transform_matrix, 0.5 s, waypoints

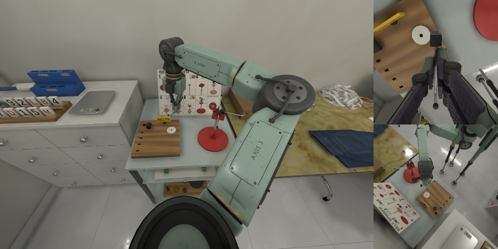R 718 25 217, -1 2 -100, -47 -88 -1, 4. Base. Head -3 45. Camera 237 -4 587, 70 -4 -71, -5 -100 0
matrix: 0.881 -0.473 -0.015 0.718 -0.473 -0.881 0.015 0.025 -0.020 -0.006 -1.000 0.217; gripper: 0.004
base: 0.000 0.000 0.000
head: -0.050 0.792

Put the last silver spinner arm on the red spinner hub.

matrix: 0.124 -0.992 -0.008 0.711 -0.992 -0.124 0.032 -0.062 -0.033 0.004 -0.999 0.255; gripper: 0.000
head: -0.049 0.792
